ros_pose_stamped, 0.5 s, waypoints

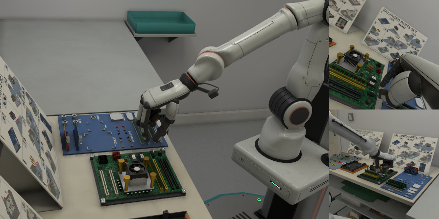R 533 -154 76, 17 2 -99, 90 -41 15, 0, tips 21 52 177, 23 81 178, 9 62 106, -14 57 94, -30 55 85. Base. Camera 1209 690 791, -56 -66 -49, -80 60 11
pose: {position: {x: 0.5330, y: -0.1539, z: 0.0763}, orientation: {x: 0.836, y: 0.542, z: 0.076, w: 0.039}}
gripper: {position: 0.0000}
thumb: {thumb_x: 0.0211, thumb_y: 0.0520, thumb_z: 0.1766}
index: {index_x: 0.0226, index_y: 0.0807, index_z: 0.1782}
middle: {middle_x: 0.0089, middle_y: 0.0617, middle_z: 0.1056}
ring: {ring_x: -0.0138, ring_y: 0.0571, ring_z: 0.0938}
little: {little_x: -0.0304, little_y: 0.0554, little_z: 0.0849}
base: {forward: 0.0000, left: 0.0000, turn_left: 0.000}

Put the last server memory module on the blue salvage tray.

pose: {position: {x: 0.5719, y: -0.0948, z: 0.0716}, orientation: {x: 0.834, y: 0.547, z: 0.065, w: 0.027}}
gripper: {position: 0.0003}
thumb: {thumb_x: 0.0211, thumb_y: 0.0523, thumb_z: 0.1766}
index: {index_x: 0.0220, index_y: 0.0808, index_z: 0.1781}
middle: {middle_x: 0.0088, middle_y: 0.0617, middle_z: 0.1058}
ring: {ring_x: -0.0138, ring_y: 0.0571, ring_z: 0.0944}
little: {little_x: -0.0301, little_y: 0.0556, little_z: 0.0850}
base: {forward: 0.0001, left: 0.0001, turn_left: 0.000}
